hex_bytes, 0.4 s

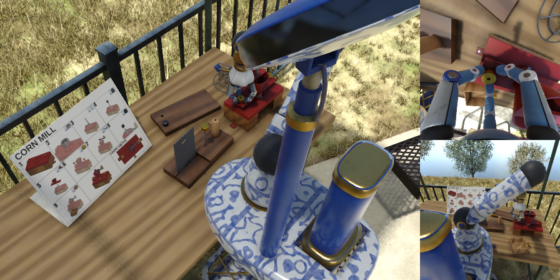R 115 1102 1116, 1 100 0, 78 -1 62, 28, tips 0 -21 147, 19 11 146, -21 11 147. Base. Camera 1233, 0 77 64, 100 0 0

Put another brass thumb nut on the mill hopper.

8E67DA8018057F46288C08006FE8038D587F80C6FE8917F3800800800
